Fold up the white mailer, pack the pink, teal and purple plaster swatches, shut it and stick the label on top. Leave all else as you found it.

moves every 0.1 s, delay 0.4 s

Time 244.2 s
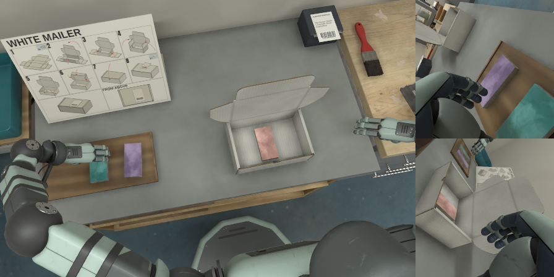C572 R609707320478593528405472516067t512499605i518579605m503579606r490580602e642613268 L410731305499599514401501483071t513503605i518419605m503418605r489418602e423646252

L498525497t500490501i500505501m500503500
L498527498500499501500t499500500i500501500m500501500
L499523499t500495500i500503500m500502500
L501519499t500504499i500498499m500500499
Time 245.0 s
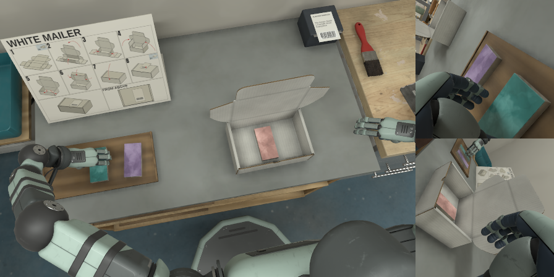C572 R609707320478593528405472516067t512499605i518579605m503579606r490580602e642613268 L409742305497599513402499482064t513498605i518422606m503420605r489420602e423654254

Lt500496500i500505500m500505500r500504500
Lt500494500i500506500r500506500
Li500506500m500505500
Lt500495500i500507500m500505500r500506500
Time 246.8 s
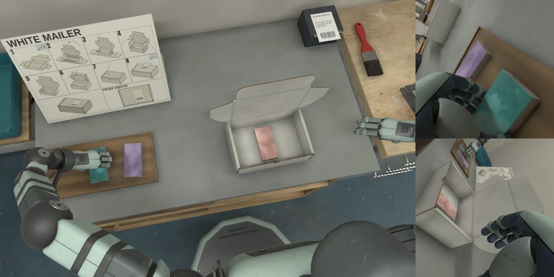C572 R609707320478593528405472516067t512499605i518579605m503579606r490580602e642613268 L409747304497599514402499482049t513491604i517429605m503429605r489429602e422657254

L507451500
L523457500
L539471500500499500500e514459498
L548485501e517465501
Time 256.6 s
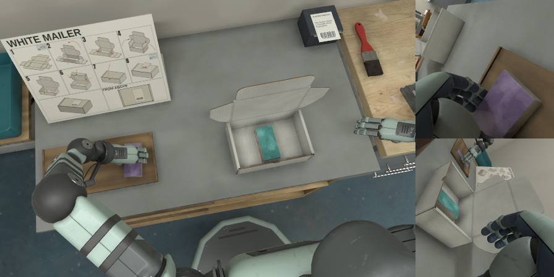C572 R609707320477593528405472516067t512499605i518579605m503579606r490580602e642613268 L437747309499599514400500491059t513497605i517423606m504427605r490425602e432645265

Li500505500r500505500
Lt500501500i500505500r500499500
Lt500501500i500505500
Li500505500
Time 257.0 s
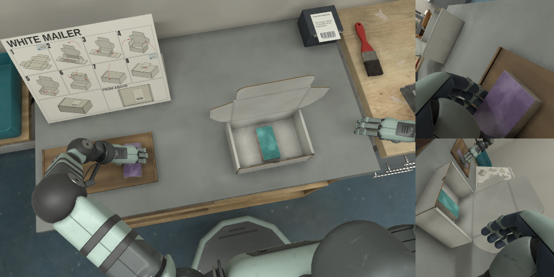C572 R609707320477593528405472516067t512499605i518579605m503579606r490580602e642613268 L437747309499599514400500491055t513496605i517426605m504430606r490430602e432645265

Li500505500
Lt500501500i500505500
Li500505500
hold
Lt500501500i500505500
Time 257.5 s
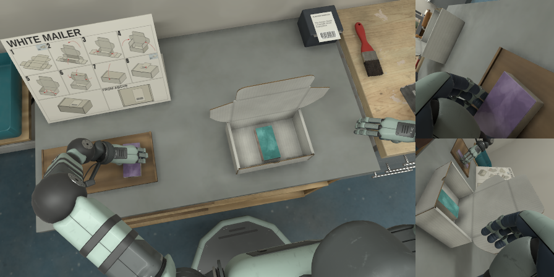C572 R609707320477593528405472516067t512499605i518579605m503579606r490580602e642613268 L437747309499599514400500491056t513498605i517430605m503430606r490431603e432645265

hold
Li500501500
Lt500490500i500505499m501503499r500501500
Lt500480500i500510499m501506499r500503499
Lt501474499i500514498m500508499r500504499
Li500515497
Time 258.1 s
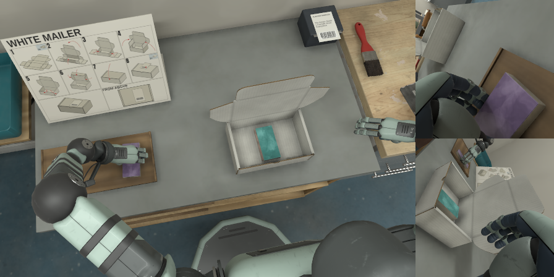C572 R609707320477593528405472516067t512499605i518579605m503579606r490580602e642613268 L437747309499599514400500491056t513500605i517434605m503430606r490431602e432645265

Lt501476498i500517497m500507499r500503500
hold
Lr500503500
Lr500503500
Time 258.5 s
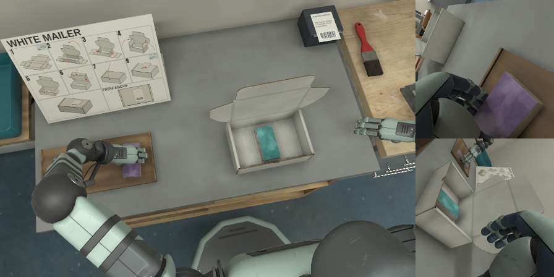C572 R609707320477593528405472516067t512499605i518579605m503579606r490580602e642613268 L437747309499599514400500491050t513496605i517434605m503433605r490433602e432645265

L500494499
L500484499
L500469500e500478490
L501455499
L512453498
L528463499500499500500
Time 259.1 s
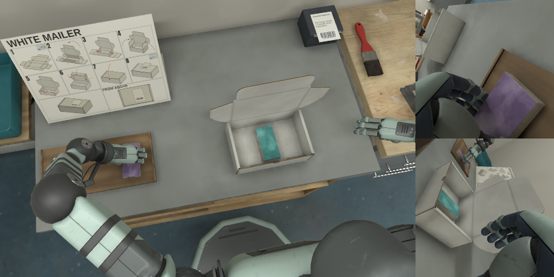C572 R609707320478593528405472516067t512499605i518579605m503579606r490580602e642613268 L437745309499599513400500491049t513496605i518434605m503434605r489433602e432644265

L541477499500498500500
L549489498500497500500
L552496498500497500500
L552498498500497500500
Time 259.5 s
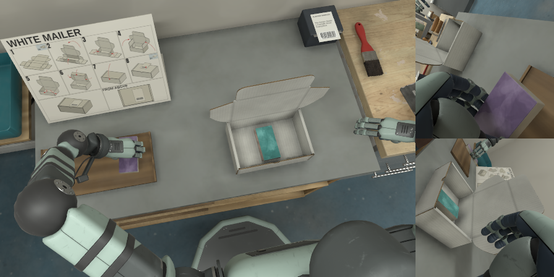C572 R609707320478593528405472516067t512499605i518579605m503579606r490580602e642613268 L441727309499599514400500491049t513496605i518434605m503434605r489434602e434631260

L552498497500497500500
L552497497500497499500
L552497498500497499500
L552498499500497500500
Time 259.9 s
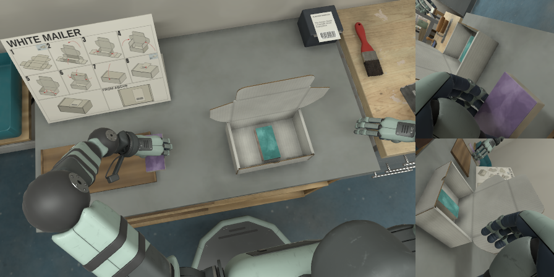C572 R609707320478593528405472516067t512499605i518579605m503579606r490580602e642613268 L462723309498599514401500486049t513496605i518434605m503434605r489433602e443620261

L552499501500497500500e523498513
L551499504
L550498507
L550499511
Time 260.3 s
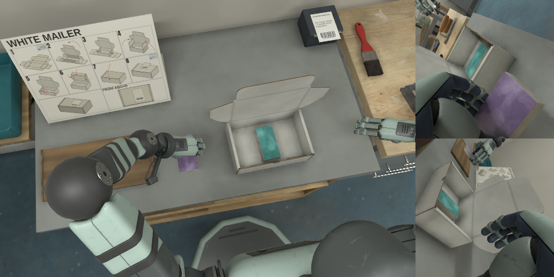C572 R609707320478593528405472516067t512499605i518579605m503579606r490580602e642613268 L486722309497599513402500481049t513496605i518434605m503434605r489433602e452616265

L550499513500499500500
L549499514
L548499514
L549500513
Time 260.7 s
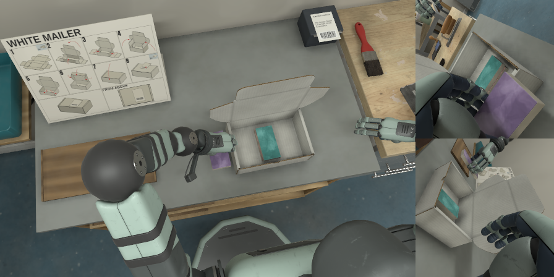C572 R609707320477593528405472516067t512499605i518579605m503579606r490580602e641613268 L509722313497599513402500479049t513496605i518434605m503434605r489433602e464615272

L545506512
L537516511
L525516507
L510508502
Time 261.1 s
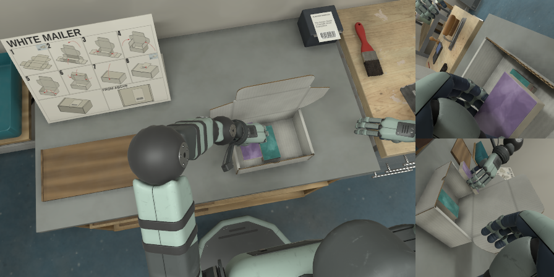C572 R609707320477593528405472516067t512499605i518579605m503579606r490580602e641613268 L531722320497599513402499478049t513496605i518434605m503434605r489434602e479618279

hold
hold
hold
hold
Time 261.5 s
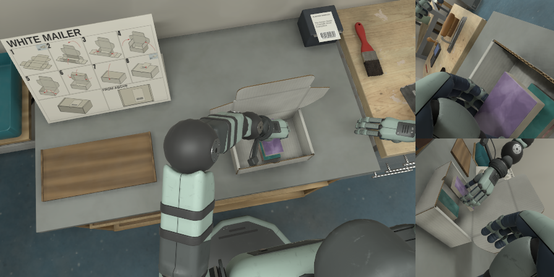C572 R609707320477593528405472516067t512499605i518579605m503579606r490580602e641613268 L546728325497599513402499479049t513496605i518434605m503434605r489434602e491625284

hold
L499499500
hold
hold
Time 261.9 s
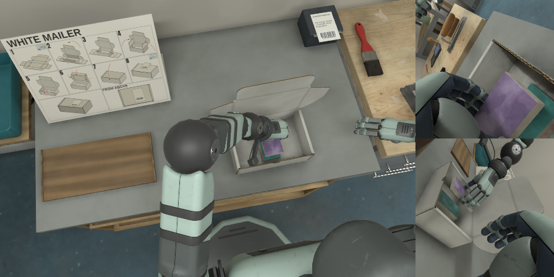C572 R609707320477593528405472516067t512499605i518579605m503579606r490580602e641613268 L545728324497599513402500478049t513496605i518434605m503434605r489434602e492625284

hold
hold
L500516499501500500500
L500532499
L499529498
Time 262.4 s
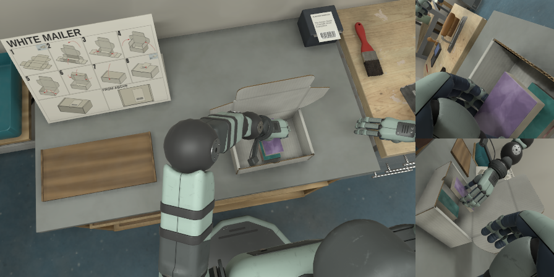C572 R609707320477593528405472516067t512499605i518579605m503579606r490580602e641613268 L545728325497599513402500478049t513496605i518434605m503434605r489434602e492625284

L499518499t501482499i499513498m500505499
L499508499t500494500i500504500m500502500r500501500
Lt500501500i500499500m500499500r500499500
hold
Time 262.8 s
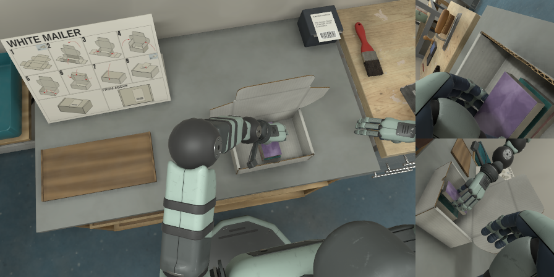C572 R609707320477593528405472516067t512499605i518579605m503579606r490580602e641613268 L546737325497599514402500478049t513496605i518434605m503434605r489434602e493631287

Li500499500m500499500r500498500
Lt500500501i500499500m500499500
Lt500502501i500497500m500497500r500496500
Lt500506500i500493500m500493500r500493500
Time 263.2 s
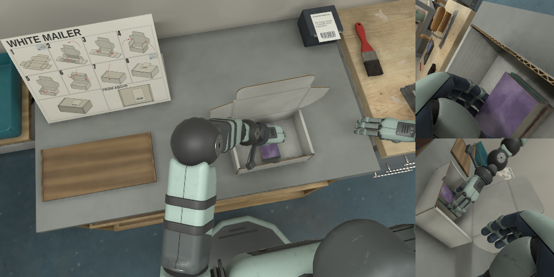C572 R609707320477593528405472516067t512499605i518579605m503579606r490580602e641613268 L545741325497599514402500478052t513498605i517433606m503433605r489433602e493635289

Lt500506499i500490500m500490500r500490500
Lt500503499r500492500
Lm500495500
Lt500499500
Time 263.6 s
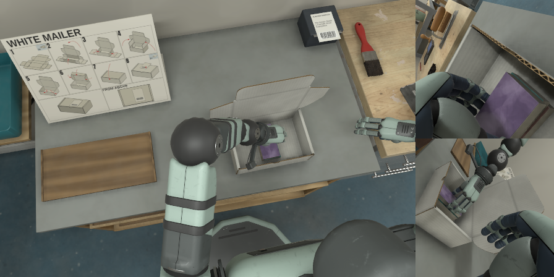C572 R609707320477593528405472516067t512499605i518579605m503579606r490580602e641613268 L546740325497599514402500478057t513500606i517431606m503431605r489430602e493635289

Lt500498500
hold
Lt500497500
R496498499500499499500t500499500i500501500m500501500r500501500 L499497498t499500500i500497500m500498500r500497500
R477493500502493496500e478488518 L499485498
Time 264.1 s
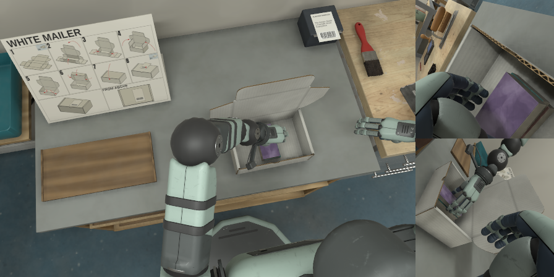C572 R609707320477593528405472516067t512499605i518579605m503579606r490580602e641613268 L545740325497599514402500478068t513502605i517422606m503421605r489421602e493635289

R457488501504487492500t500498500i500502500m500502500r500502500e453478532 L498471499i500498500r500498500
R446487501504485491500e440477533 L491460498501501500500
R444487501504484491500t501498500i500502500m500502500r500502500e443481521 L483454495502502500500m500499500
R446487500504484491500 L472459490503504501500
R448487499504485491500t500498500i500502500m500502500r500502500 L461467485504505502500t500501500i500499500m500499500r500499500
R449487500504484492500t500499500 L455472484505506503500m500499500
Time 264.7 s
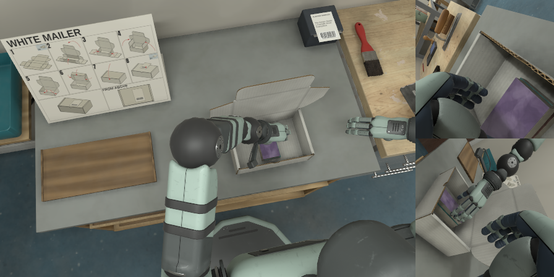C572 R600704321480594529403478505069t512498605i518580605m503580606r489581602e630607274 L546734325497599514402500479070t512502605i518419606m503419605r489418602e492629287

R448487501504484492500t500498500i500502500m500502500r500502500 L454474486505507503500t500502500i500498500m500498500r500498500
R448487501504484491500i500501500 L453475486504506503500i500499500e468480472
R451488501504486492500 L452474486504506502500i500499500m500498500r500498500e468482469
R470492499502491495500 L452474485505506502500e473483466
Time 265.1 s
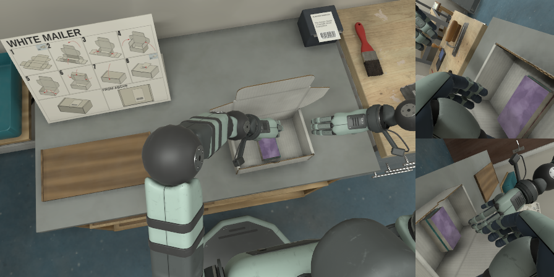C572 R576699321487594531402493480074t513496605i518583605m503582606r489583603e606599279 L534716321496598519401499484071t512503605i518419606m503419605r489418602e484614276

R491497498 L454474485505506503500t500501500i500499500e476485465
R501499499 L456474485504506504500m500499500e478488464
L460476487504506503500
L476485492503504502500
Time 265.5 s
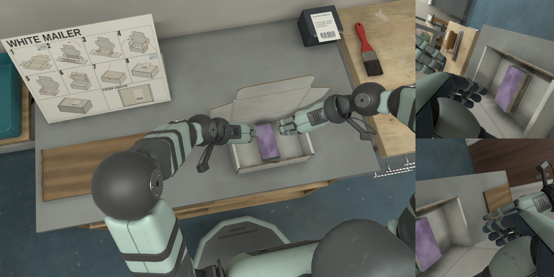C572 R554694322492594534410508458078t513494605i518585605m503584606r489584603e587596276 L513705315494596526400496493075t512505605i518417605m503417605r489416602e471604263

L491495497
hold
hold
hold
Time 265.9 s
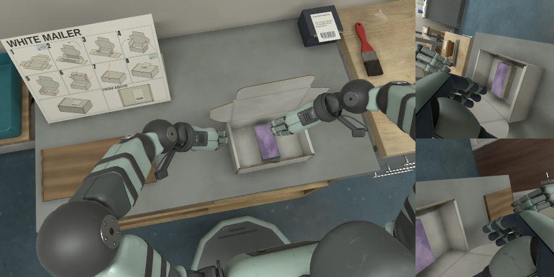C572 R552693322492594534411509455078t513494605i518585605m503584606r489584603e585596276 L493694309493594534400492502077t512506605i518416605m503416605r489416602e461598246

hold
R501499498 L502499498
R501499498
R501499499
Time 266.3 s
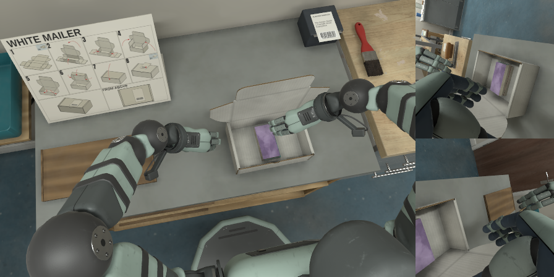C572 R552693322492594534411509455078t513494605i518585605m503584606r489584603e585596276 L490693308493593535400491503077t512506605i518416605m503416605r489416602e460598244

hold
hold
hold
B498496500
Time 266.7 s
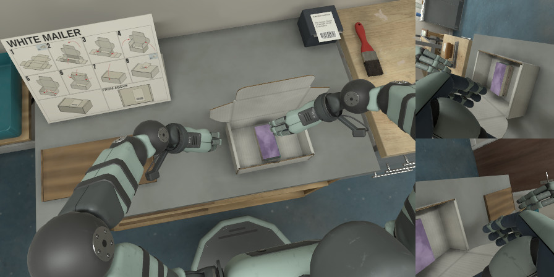C572 R552693322492594534411509455078t513494605i518585605m503584606r489584603e585596276 L491692308493593535400491503077t512506605i518416605m503416605r489416602e461598244

B492486500
B485472500
B479460501
B477455501
B478457500
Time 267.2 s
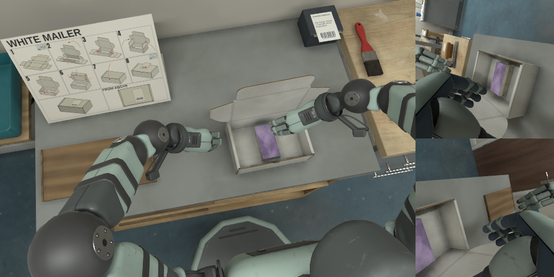C572 R552693322493594534411509455078t513494605i518585605m503584606r489584603e586596275 L491693308493593535400491503077t512506605i518416605m503416605r489416602e461598244

L499500500 B482465500
B488478500
hold
hold
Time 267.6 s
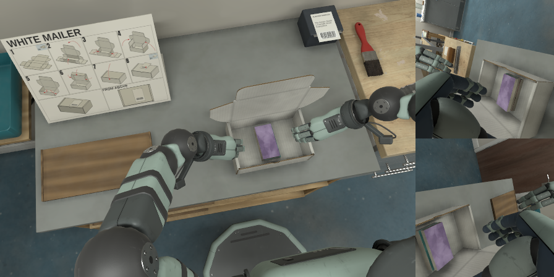C572 R570693317492594534411509455078t513494605i518585605m503584606r489584603e603596271 L509692303492593535400491503077t512506605i518416605m503416605r489416602e479597239

hold
hold
hold
hold
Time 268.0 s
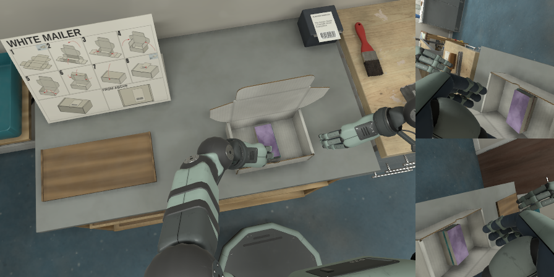C572 R582693314492594534411508455078t513494605i518585605m503584606r489584603e614596268 L522692300492593535401490503077t512506605i518416605m503416605r489416602e490598236

hold
hold
hold
hold
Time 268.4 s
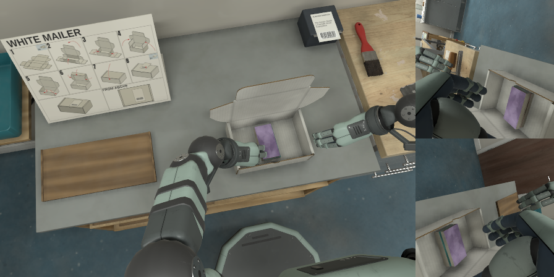C572 R580693314493594534411509455078t513494605i518585605m503584606r489584603e614596268 L519693300493593535400491503077t512506605i518416605m503416605r489416602e489598236

R496499518 L496499518
R492500537 L493499538
R490502546500498499500 L491502547499502501500
R489504546501496498500 L491504547499504501500
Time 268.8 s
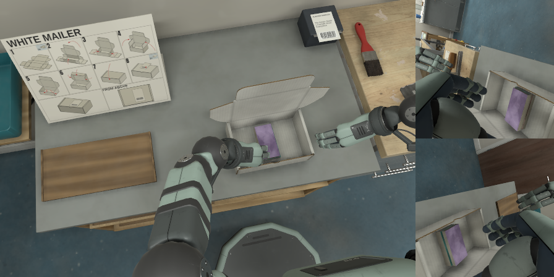C572 R580693314492594534411509455078t513494605i518585605m503584606r489584603e614596268 L520693300493593535400491503077t512506605i518416605m503416605r489416602e490598236

R489504540501493498500 L493504541499506502500
R490504533501490497500 L495504535500510504500
R491506531502488496500 L497505533500512505500
R492507529502488496500 L498506531500513505500
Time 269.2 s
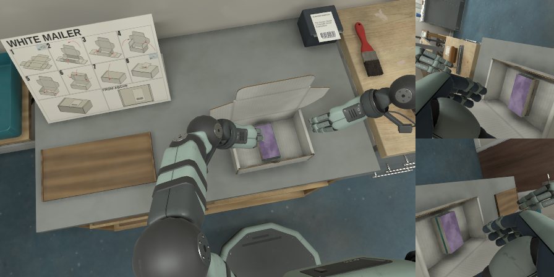C572 R577693327493594534412510454078t513494605i518585605m503584606r489584603e614602277 L516693313492594534401490504077t512506605i518416605m503416605r489416602e489603246

R495505519501492497500 L498505519500508503500
R499501506
L500498498
hold
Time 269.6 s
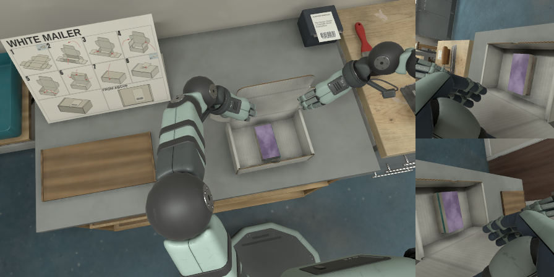C572 R572696344492594534420515442078t513494605i518585605m503584606r489584603e613613290 L513695331492594534403486518077t512506605i518416605m503416605r489416602e490612260

hold
hold
R500501502 L500501501
R499501501 L500501501
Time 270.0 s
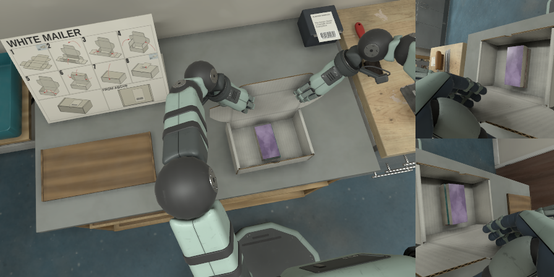C572 R570697350493594534424517437078t513494605i518585605m503584606r489585603e612618294 L512697337492594534405483525077t512506605i518416605m503416605r489416602e491617265

hold
hold
R501499498
hold
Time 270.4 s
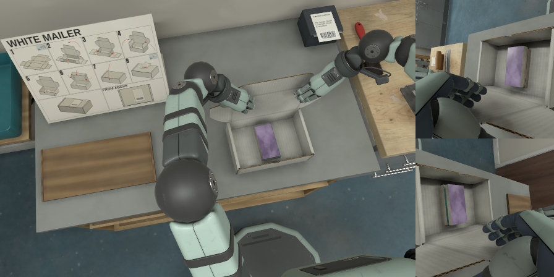C572 R570697350493594534424517437078t513494605i518585605m503584606r489585603e612619294 L512697337492594534405483525077t512506605i518416605m503416605r489416602e491617265

R501504499 L500503500500501500500
R501512499 L500512500499501500500
R500518499499501500500 L500518499
R500519499 L500519499
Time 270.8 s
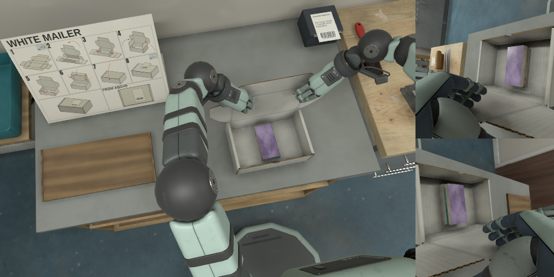C572 R570697350493594534424517437078t513494605i518585605m503584606r489585603e612619294 L512697337492594534405483525077t512506605i518416605m503416605r489416602e491617265

R501515497499504501500t500501500i500499500 L501515497500497498500t500499500i500501500
R502505493499511503500 L502505494500490496500t500494501i500503501m500501500
R501498490499516505500r500497500 L503498490501484495500t501487502i500507501m500504500r500505500
R500496489499517506500t501509502i500495501m500498500r499493500 L504496489502482494500t502478502i500511502m500506500
